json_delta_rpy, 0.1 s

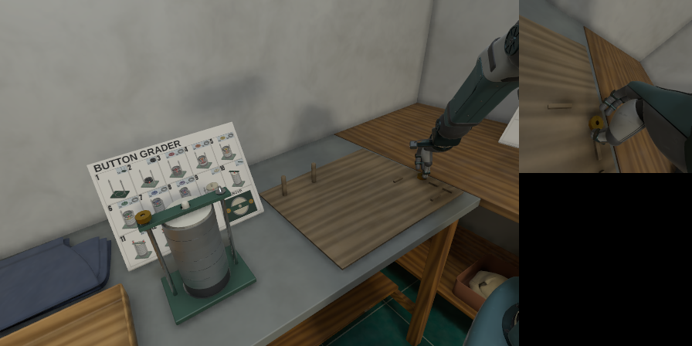R 393 -547 44, 0 0 -100, 50 -87 0, 39, tips 14 20 124, 24 74 126, 7 74 126. Base. Camera 177 376 586, 63 -58 -51, -72 -68 -11

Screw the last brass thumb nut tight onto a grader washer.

{"arm": {"position": {"x": 0.0, "y": 0.0, "z": -5.2}, "grip": 0.32}}
